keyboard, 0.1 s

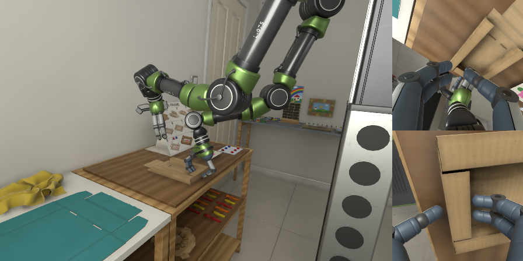R 30 393 888, -14 99 8, -85 -16 50, 39, tips 0 -28 129, 12 27 130, -12 28 130. L -122 221 873, 24 96 -14, 3 14 99, 16, tips 0 17 145, 12 -16 147, -12 -16 146. Base. Camera 1195, 1 22 98, 100 -6 0

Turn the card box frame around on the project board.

R> x10 thumb 0 1 0
